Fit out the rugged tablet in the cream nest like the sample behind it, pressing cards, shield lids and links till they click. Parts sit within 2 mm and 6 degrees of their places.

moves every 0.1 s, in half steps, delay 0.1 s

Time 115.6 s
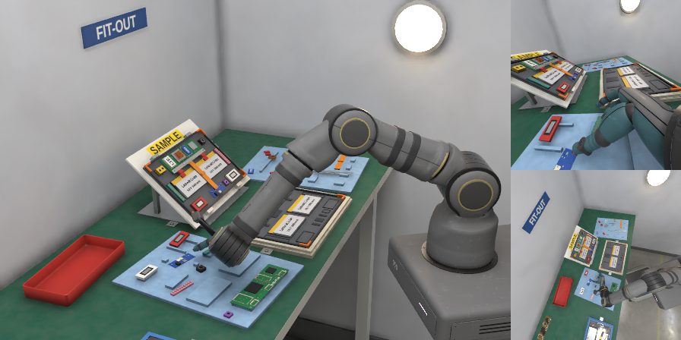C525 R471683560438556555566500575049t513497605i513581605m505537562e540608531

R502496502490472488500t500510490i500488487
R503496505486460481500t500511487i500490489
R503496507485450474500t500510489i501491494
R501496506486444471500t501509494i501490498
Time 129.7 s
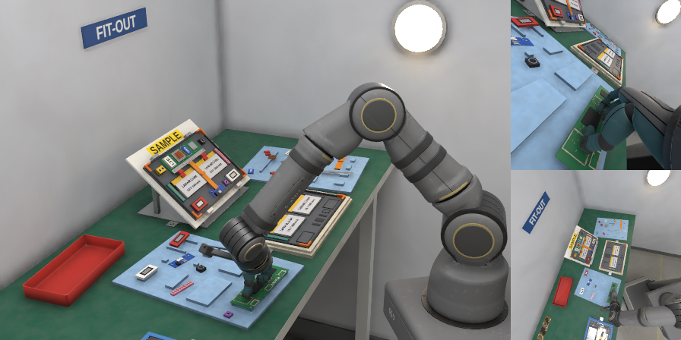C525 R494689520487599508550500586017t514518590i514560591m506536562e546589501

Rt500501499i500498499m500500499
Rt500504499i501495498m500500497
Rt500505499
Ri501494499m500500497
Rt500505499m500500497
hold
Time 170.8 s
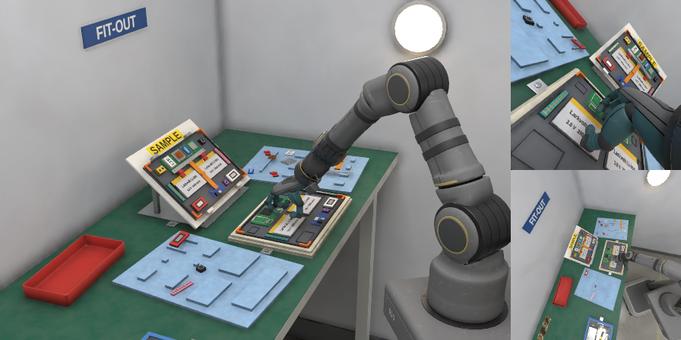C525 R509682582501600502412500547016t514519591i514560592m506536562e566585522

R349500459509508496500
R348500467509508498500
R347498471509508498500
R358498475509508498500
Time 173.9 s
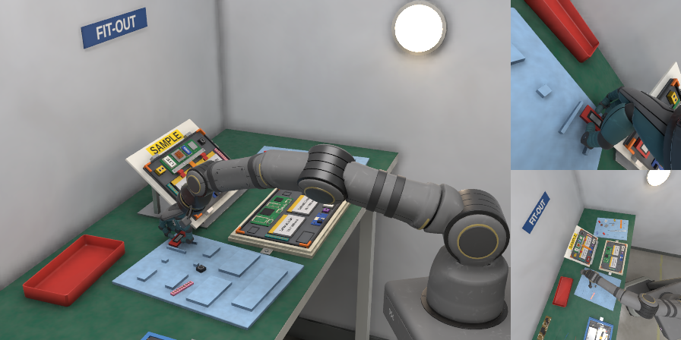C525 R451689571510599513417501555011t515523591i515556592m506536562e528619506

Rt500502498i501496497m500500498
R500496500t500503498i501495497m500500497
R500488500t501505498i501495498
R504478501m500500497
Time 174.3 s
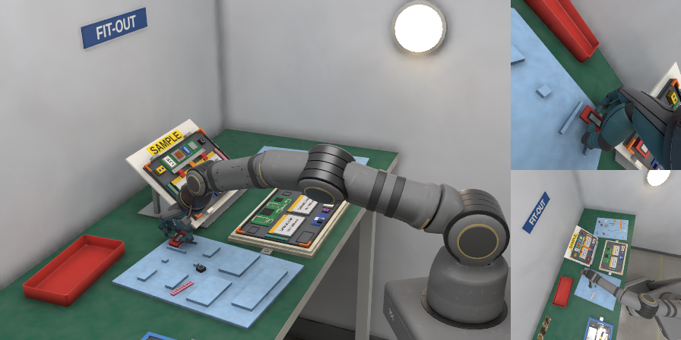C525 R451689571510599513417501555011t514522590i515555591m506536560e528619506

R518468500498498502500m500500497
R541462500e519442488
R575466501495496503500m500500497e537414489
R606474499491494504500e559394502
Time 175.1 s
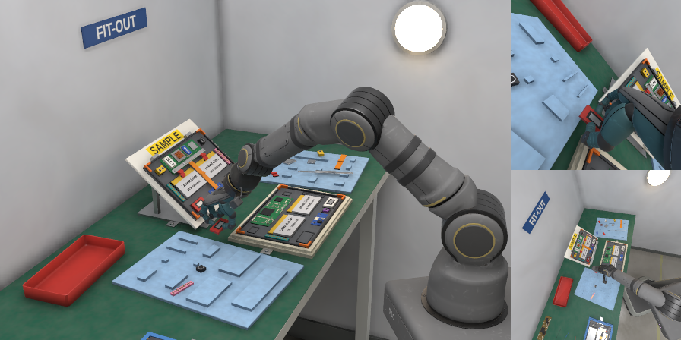C525 R478681571504600506414500550011t515523590i515555591m506537554e542595507

R646498497489492506500
R643498499489490506500
R633500499489492506500
R616504499489492506500
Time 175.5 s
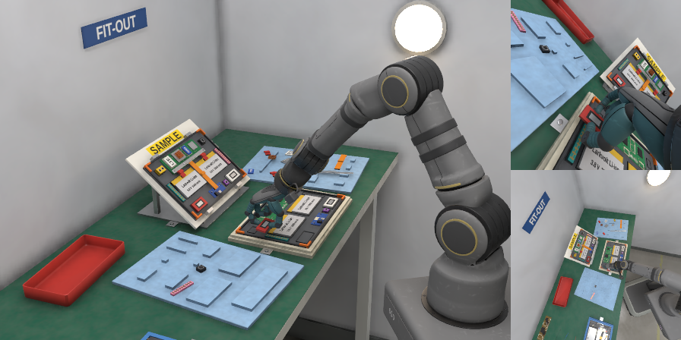C525 R506681570499600499411500545011t515523590i515555591m506537553e567582516

R592514500491494504500
R571522500493496503500
R547524499496498501500
R531520500
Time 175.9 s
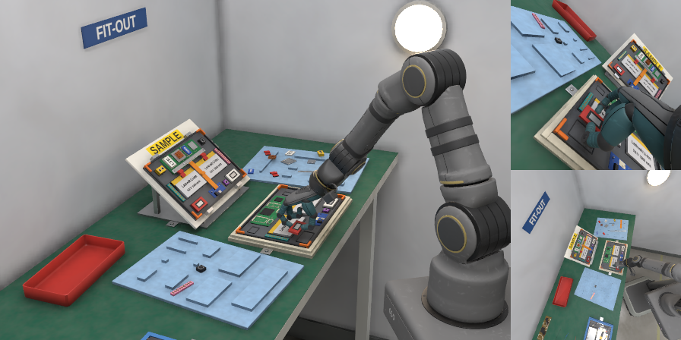C525 R520683570497600495410499543011t515523590i515555591m506537553e573580517

R514514501
R508510502498500500500
hold
R502502500
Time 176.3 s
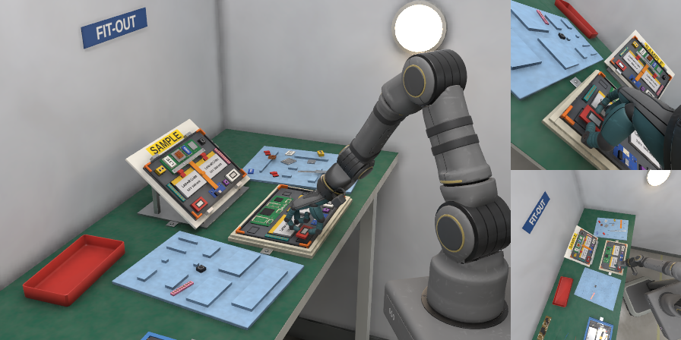C525 R523686570497600494409500542011t515523590i515555591m506537553e574581519

hold
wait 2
R498500500498498498500
R498502498497498495500
R500502498498498491500
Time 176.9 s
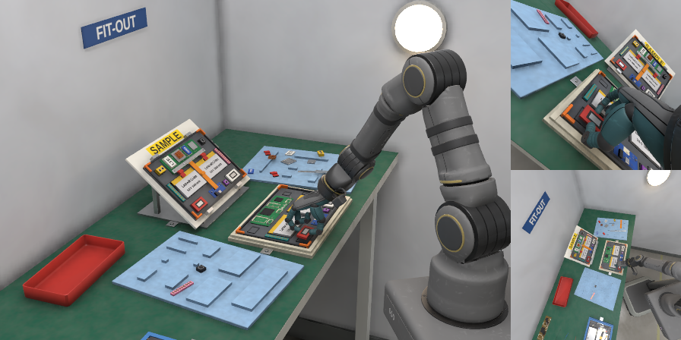C525 R523686570497600493409500542011t515523590i515555591m506537553e574581519

R500502498497498493500
R500502500499498496500
R500508500
R500512500
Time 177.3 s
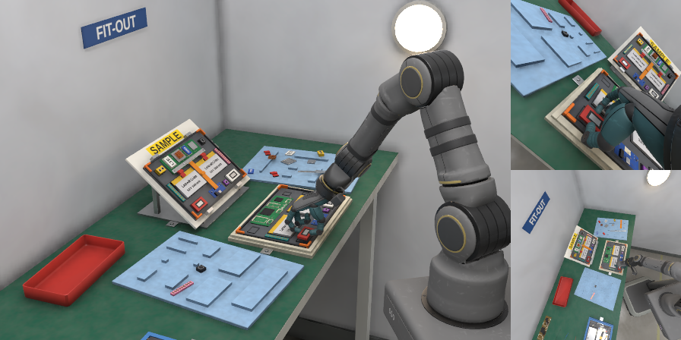C525 R523687570501600492409504541011t515523590i515555591m506537553e573581519

R500514500
R498512500
R498506500
hold
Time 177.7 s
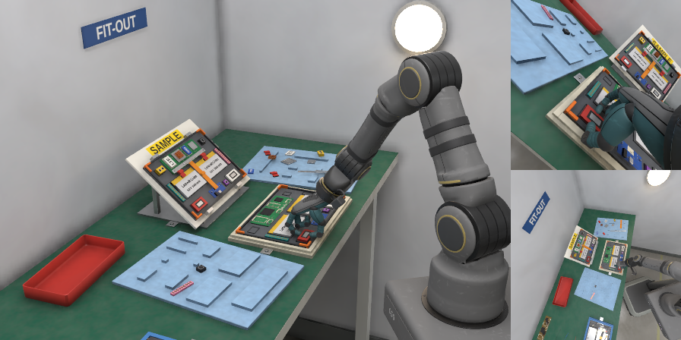C525 R523688570501600492409504541011t515523590i515555591m506537553e572582520

hold
R498504500
R498500500500502500500
R496496499
R496496499502504502500
hold
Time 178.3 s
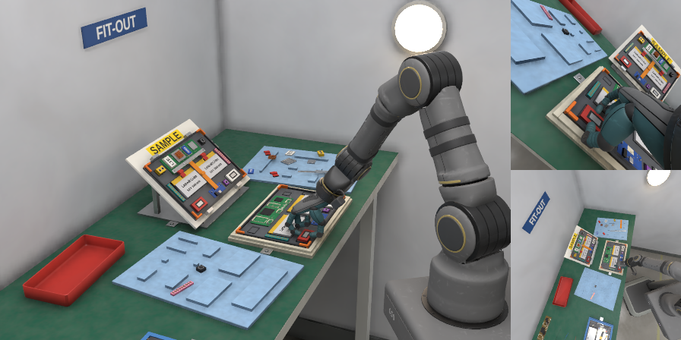C525 R523688570501600492409504541011t515523590i515555591m506537553e573582520

R500502500
R498508500
R498510500
hold
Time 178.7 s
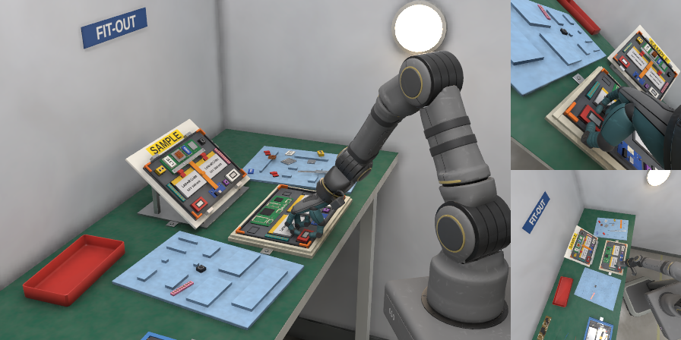C525 R523688570500600492410503543011t515523590i515555591m506537553e573582520

hold
hold
R500502500t500503499i500496499
R500500500t500501500i500499500
R498498500t500499500i500501500
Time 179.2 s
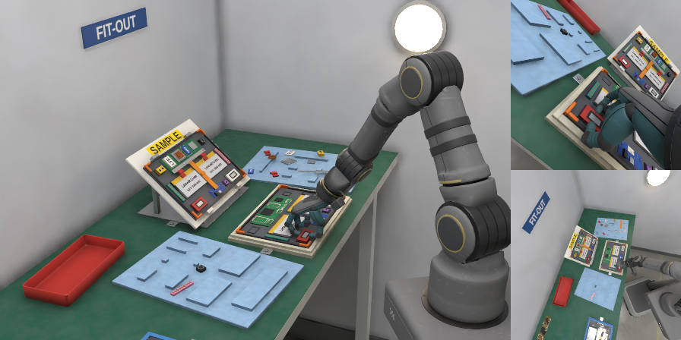C525 R523688570499600493410503543011t515523590i515555592m506537553e573582520

R498496500t500498500i500502500
R498490500t500497500i500503500
R498480498500498500500
R487470491500494500500t499498500m500499504
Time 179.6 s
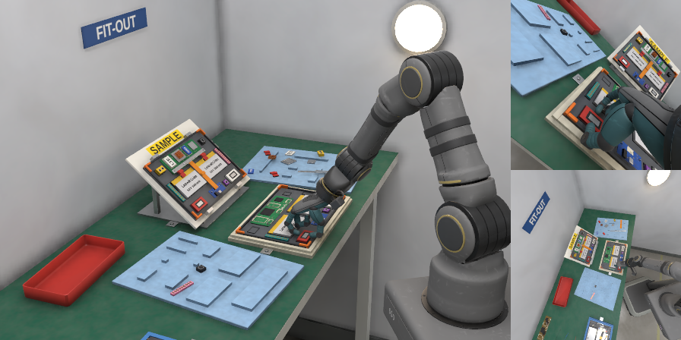C525 R523687570500600493410503543014t515521590i515558592m506537553e573581519

R475466483500486502500i499501500m500499506
R448474465501470504500m500499506
R427488448501458504500m500500505
R407496434501446506500
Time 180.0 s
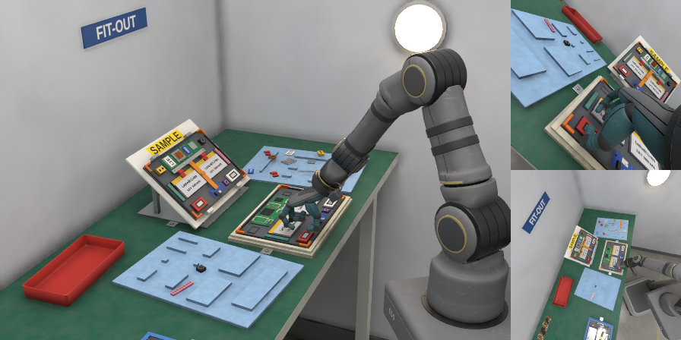C525 R517682566499600493405501531016t514519590i514559592m506536559e572580516

R396500428500442508500m500500502
R392500427500438508500
R391500425500438508500
R391500425500438508500
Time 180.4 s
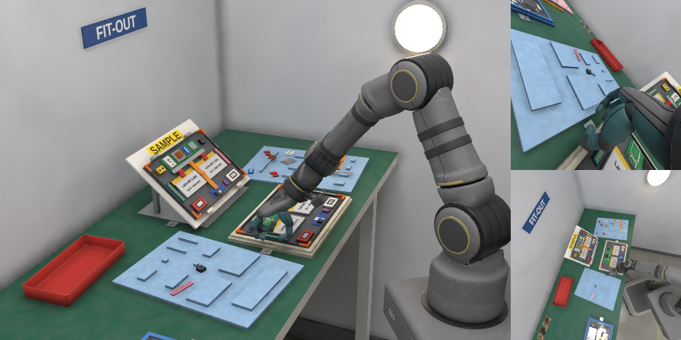C525 R499682553498600493400497496016t514519590i514559592m506536562e565584519

R391500425498438510500
R391500427496438509500
R392500427496438509500
R400500431496444507500
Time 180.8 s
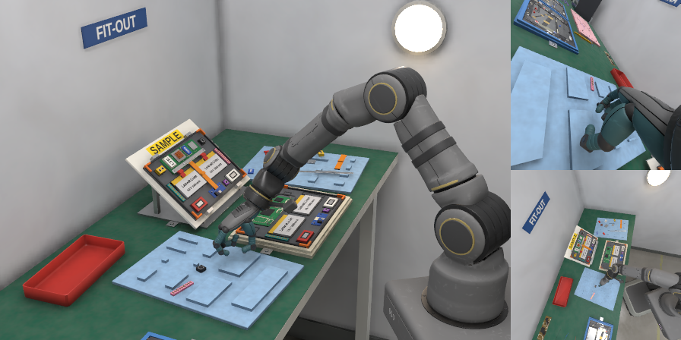C525 R482682541496599491408493462016t514519590i514559592m506536562e557590522

R411502437497450505500
R428510451497458505500
R444520462497468504500
R462524476497478504500
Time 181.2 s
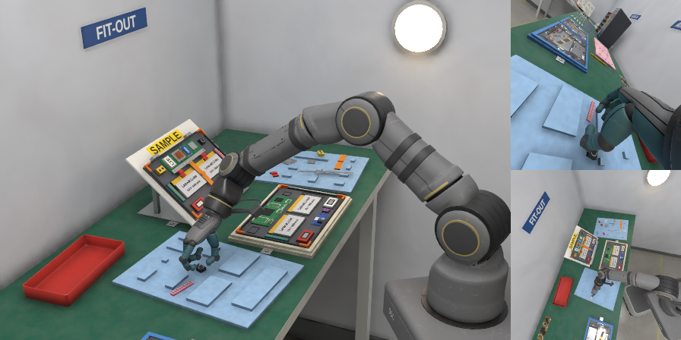C525 R464683529496599487427488433016t514519590i514559592m506536562e543605524

R475522483498486502500
R487514491
R493508494
R496504497500498502500
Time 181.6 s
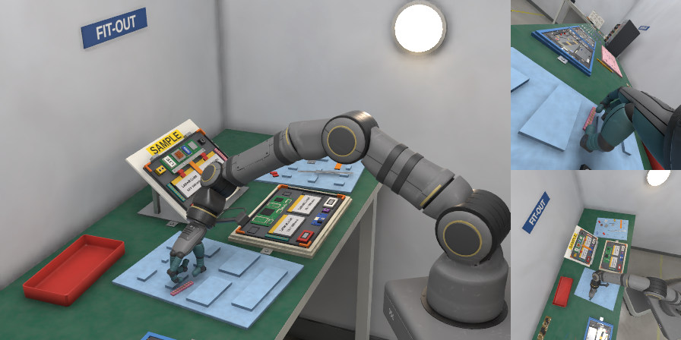C525 R460687526497599485433487427016t514519590i514559592m506536562e540610524

hold
hold
R500500500
hold
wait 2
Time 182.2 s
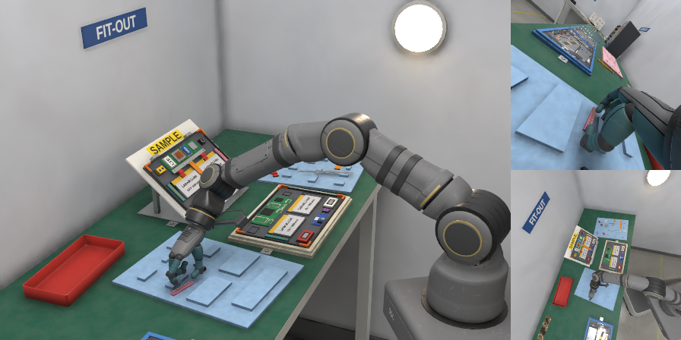C525 R459687526496599485434486427016t514519590i514559592m506536562e540610524

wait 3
Rt499497500i499504500
hold
Ri500503500
hold
R500502500
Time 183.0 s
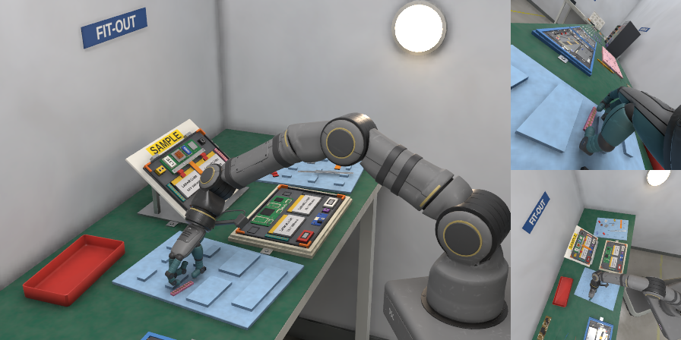C525 R459687526496599485434486427020t513516590i514562592m506536562e540610524

R500506502
R500510502
R500512502
R498512498
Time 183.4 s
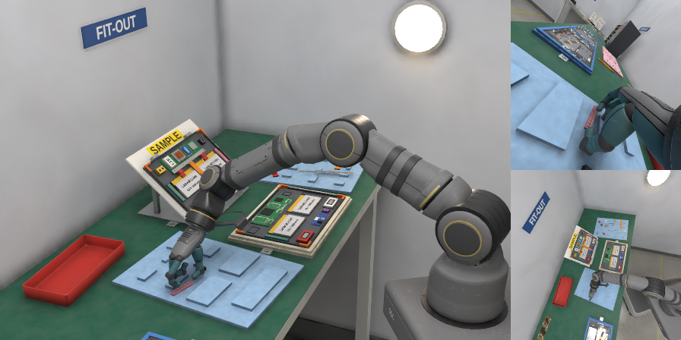C525 R459689526496599485434486427020t513516590i514563592m506536562e539611524

R495506495
R493502493
R491500492
R492500490
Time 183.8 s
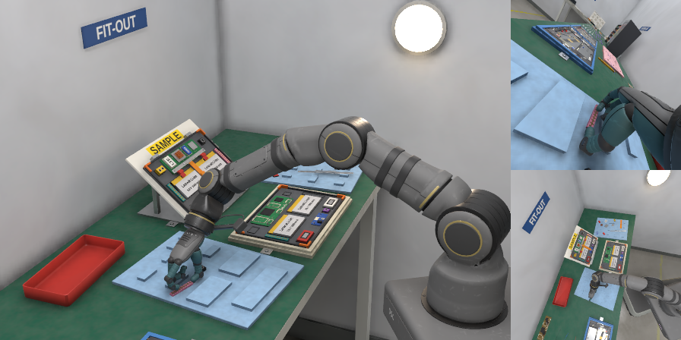C525 R458690525496599485434486427020t513516590i514563592m506536562e539612524

R490498490
R490498490
R490500490
R492500488
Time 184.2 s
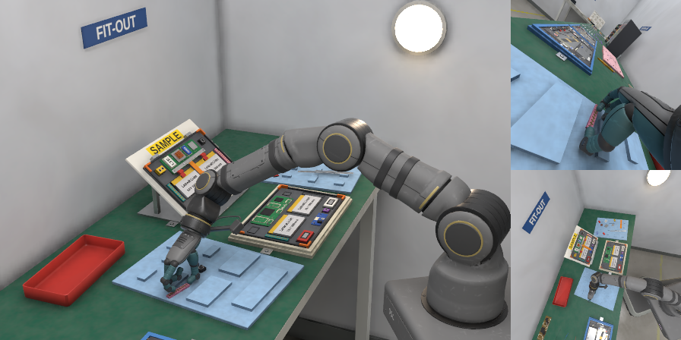C525 R457690524496599485434486427020t513516590i514563592m506536562e538613523

R492500488
R490500490
R490500490
R490500490
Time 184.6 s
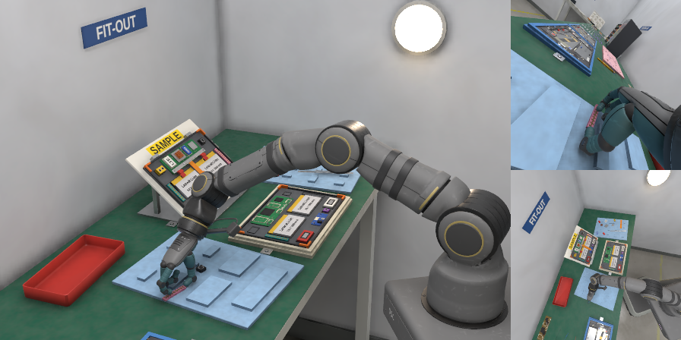C525 R455690522496599485434486427020t513516590i514563592m506536562e537613523

R492498490
hold
R498496500
hold
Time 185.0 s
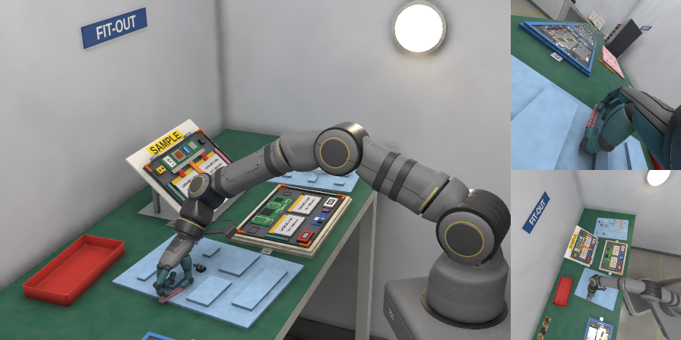C525 R454690520496599485434486427020t513516590i514563592m506536562e536614522

R502498502
hold
hold
hold
R500490498t501505500i500495500
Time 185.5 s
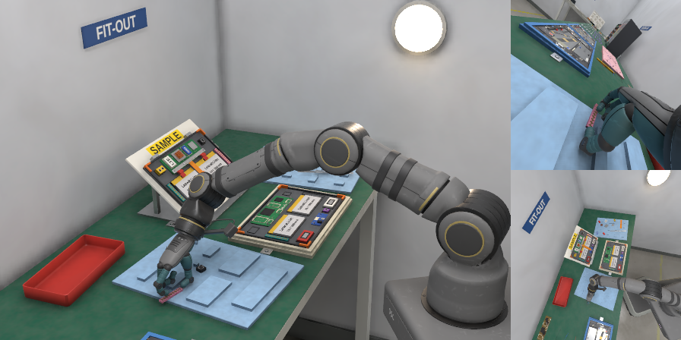C525 R454690520496599485434486427020t513516590i514563592m506536562e537614522

R500480498500502500500
R500468498500508498500i501495500
R500464500500516498500i501495500
R498468500502530498500t500501500i500495500
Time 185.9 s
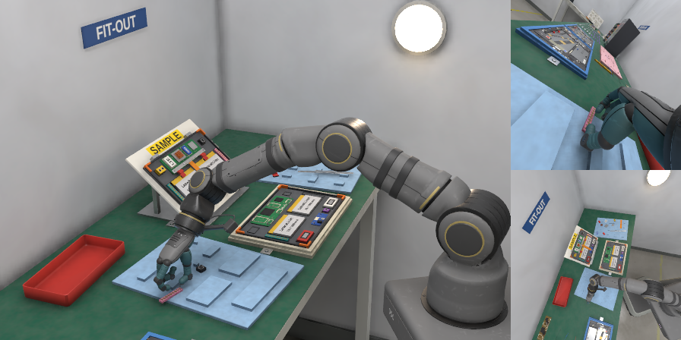C525 R454686520496599485431487428013t514521590i514557592m506536562e537612521

R498478498503544496500t500502500i500496500
R497488495503556496500t500503500
R497494495503562495500t500504500e521446459
R499498496503566495500t500499500i500499500
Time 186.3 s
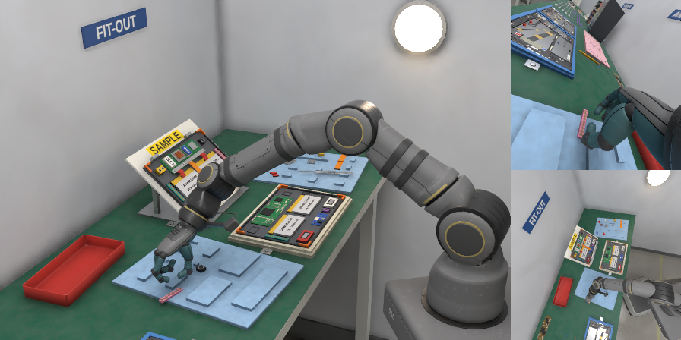C525 R453682520494599488414489450009t514523590i515553592m506536562e541603518

R499498496503568495500t501502499i501496498m500500499
R499500496503566495500t500499500i500499500m500500501
R496500497501566494500t500502499i500498499m500501500
R497500495501566494500t500501501i500502501m500501501
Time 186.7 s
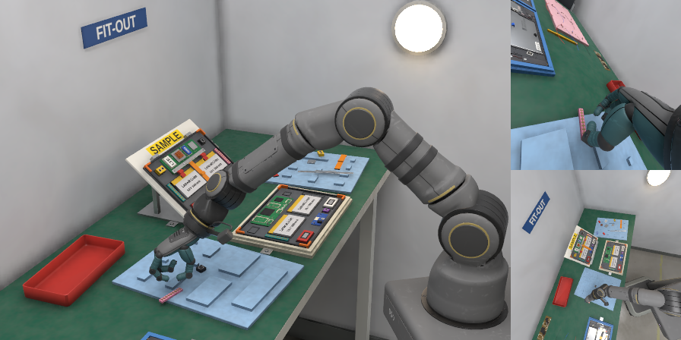C525 R453682519494600492400493494007t514524590i515551591m506536562e544594507

R497500495499566494500
R497500495499566494500
R495500497499566494500t500501500
R495500497499562496500
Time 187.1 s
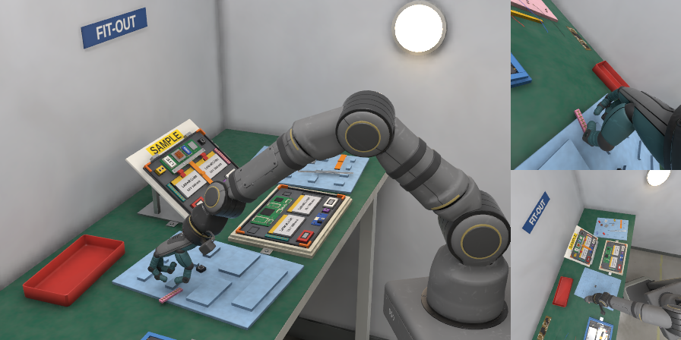C525 R453683519495600494406498534007t515525591i515553592m506537562e541593490

R495502497499556496500
R496512497500544498500
R498522498500534498500
R498524498500524498500
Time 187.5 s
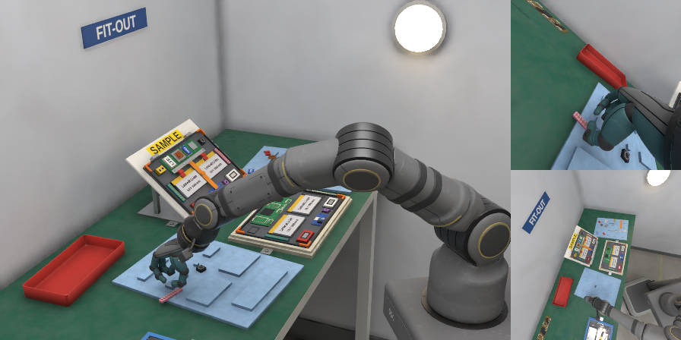C525 R452684518495600494419500558006t515526591i515553592m506537562e538599476

R500522500500516498500
R500516500500510500500
R500510500
hold
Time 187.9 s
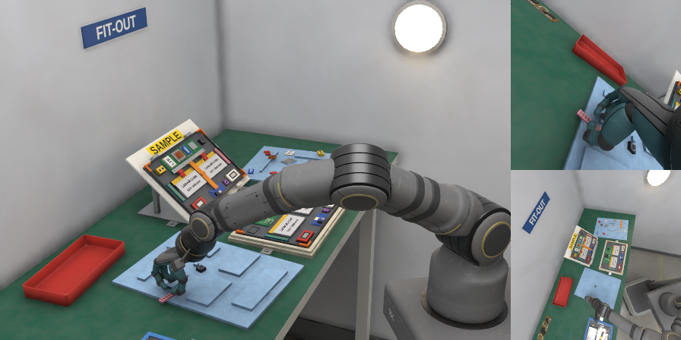C525 R452688518495600495425500566006t515526591i515553592m506537562e536604470

R500502502
hold
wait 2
R500502500500500498500
R500506502
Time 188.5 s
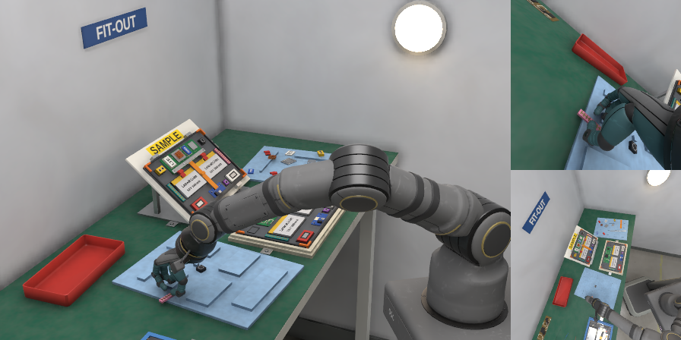C525 R452688518495600495425500566006t515526591i515553592m506537562e536605470

R500510502
R502512502
R502512502
hold
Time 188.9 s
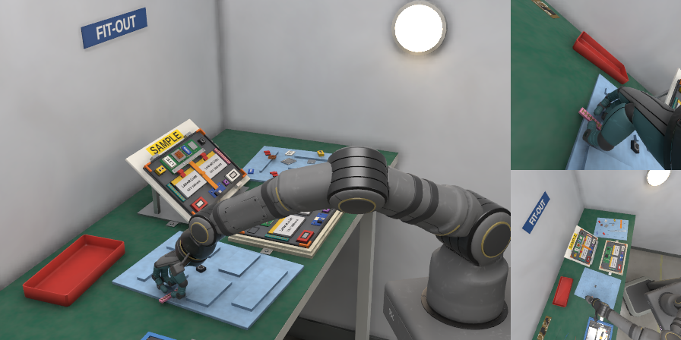C525 R452690518496600495425500566006t515526591i515553592m506537562e535606470

R500504500
hold
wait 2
Rt500503500i500497500
Rt500505500i500495500
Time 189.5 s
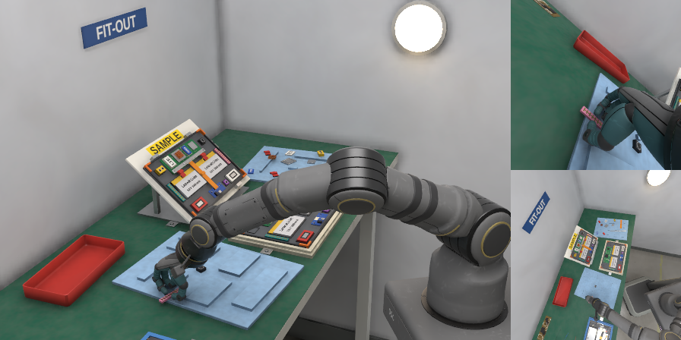C525 R452691518496600495425500566006t515526591i515553592m506537562e535606470

Ri500495500
Rt500503500i500495500
Rt500499499i500499499
Rt501501498i501497498m500500498
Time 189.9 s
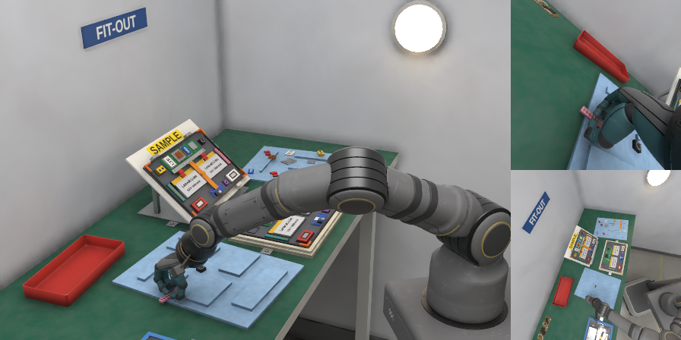C525 R452691518496600495425500566001t515529591i515548592m506537562e535606470

R500498500t501503497i501496497m500500497
R500490502
R501478504500502500500t500505498i501495498m500500497
R509468514500506500500
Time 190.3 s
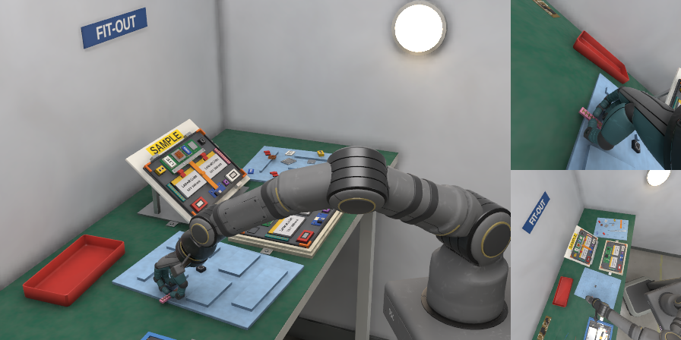C525 R452690518496600495425500566001t515529590i516548591m506537560e535606470

R524462531500512500500m500500497
R546462563500522500500
R565464589500530500500m500500497
R582478609500536498500
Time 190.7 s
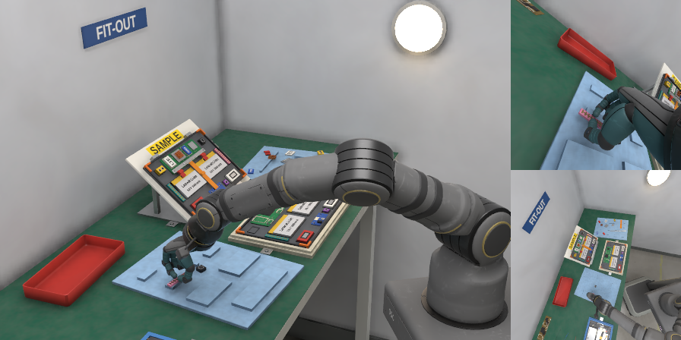C525 R457683525495600495432500573001t515529590i516547592m506537556e537603470

R588490618500540498500e501490515
R591498623500542500500m500500498
R593500625500544500500
R593500623500544500500
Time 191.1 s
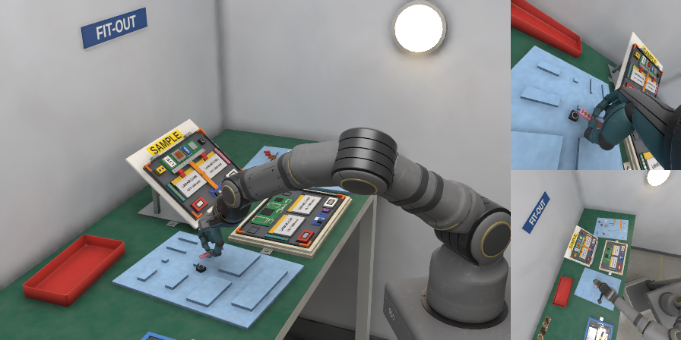C525 R473681546494600496452500587001t515529590i516547592m506537554e538600474

R593500623500544498500
R593500623500542498500
R593498623502542500500
R593500623502542500500
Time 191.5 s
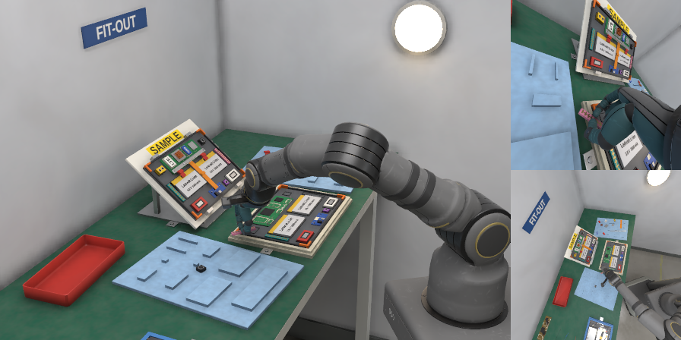C525 R490681569494600498477501597001t515529590i516547592m506537553e536600481

R593500623500544500500
R593500623500544500500
R591498623500544500500e481544574
R591498623502542500500e484550580
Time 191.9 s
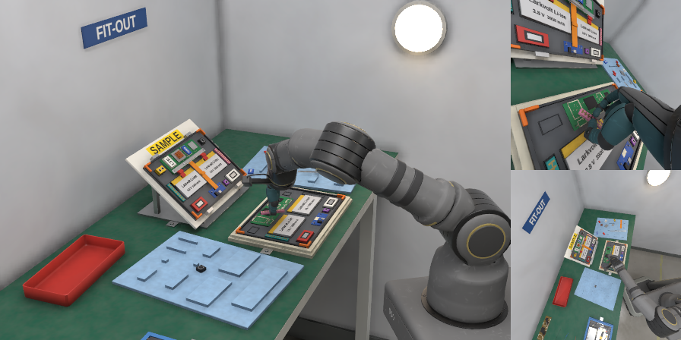C525 R509681593493600500507501600001t515529590i516547592m506537553e532606496

R590500620502542500500
R585500613502538500500
R576502599500534500500
R561510580500528500500
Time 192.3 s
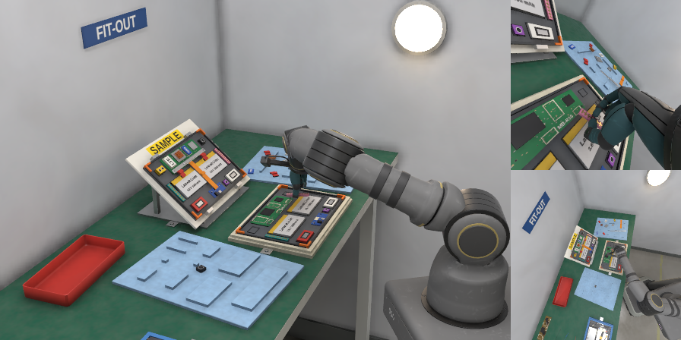C525 R523681612493600501529501596001t515529590i516547592m506537553e531613508

R547520561500522500500
R530524541502514500500
R520520524502510500500
R510514512
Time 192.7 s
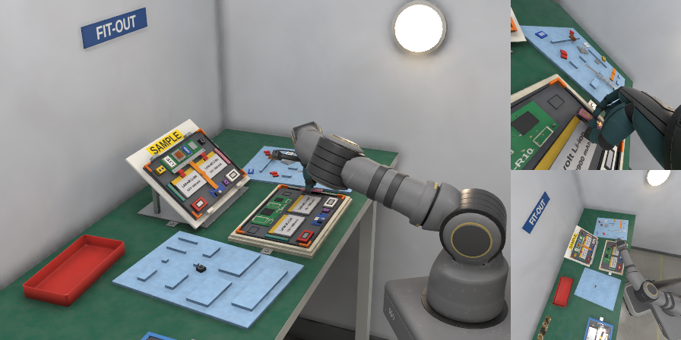C525 R531685623493600502541501591001t515529590i516547592m506537553e533621521

R505508507
hold
R500500502
R500500500
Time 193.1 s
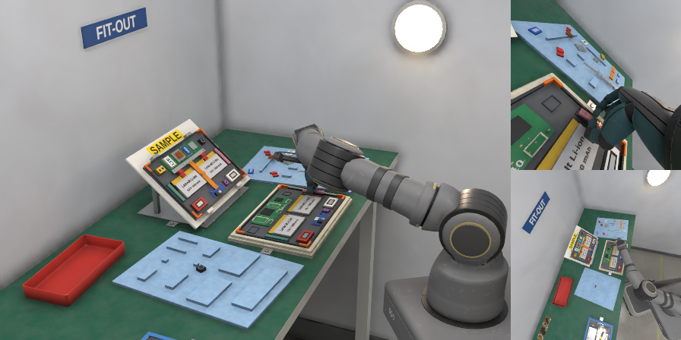C525 R532686624493600503542500591001t515529590i516547592m506537553e533622522

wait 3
R500498500500506500500
R500500500500514500500
R500500500500516500500
R498500498500512498500
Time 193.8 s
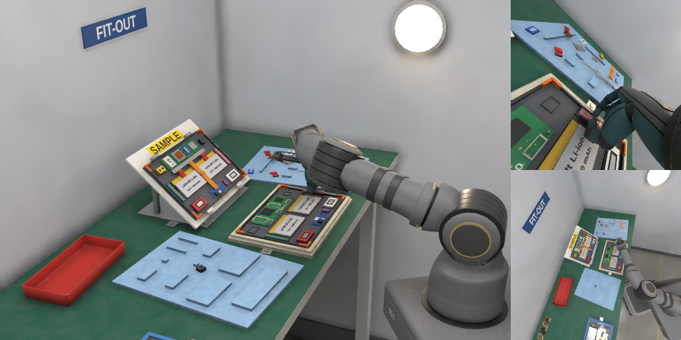C525 R532686624493600503547501588001t515529590i516547592m506537553e533624522

R498502498t501505499m500501499
R498506500500502500500
R500510500
R500512500
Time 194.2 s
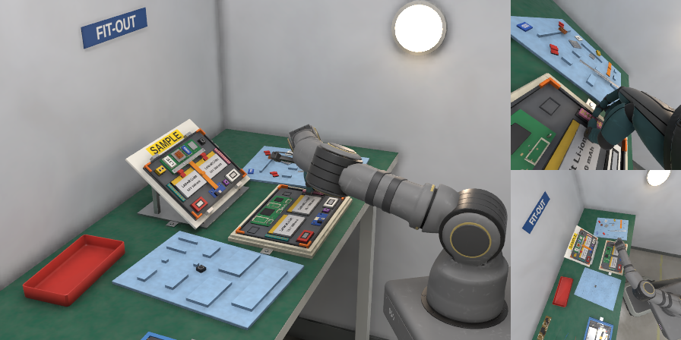C525 R532687624494600503550500587001t515529591i516547592m506538552e533625522

R500510498
hold
R500500500
hold
